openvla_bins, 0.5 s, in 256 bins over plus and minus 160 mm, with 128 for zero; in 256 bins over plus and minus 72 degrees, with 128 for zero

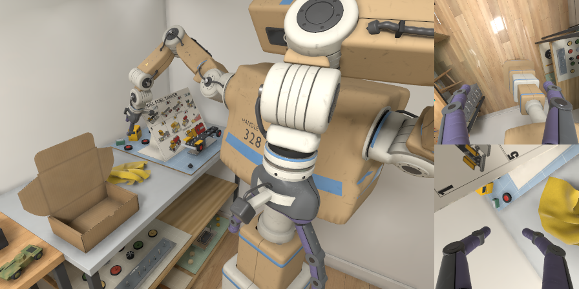R -416 -86 1209, -48 46 74, 19 88 -43, 56, tips 0 -37 146, 0 36 147. L 79 159 379, -3 89 46, -69 -35 63, 126, tips 0 75 146, 0 -74 147. Base. Camera 690, 3 -89 -46

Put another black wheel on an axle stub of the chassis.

108 159 161 187 100 68 114 128 128 128 128 128 128 128 128 128 128 128 128 255 128 128 128 128 128 128 128 128 128
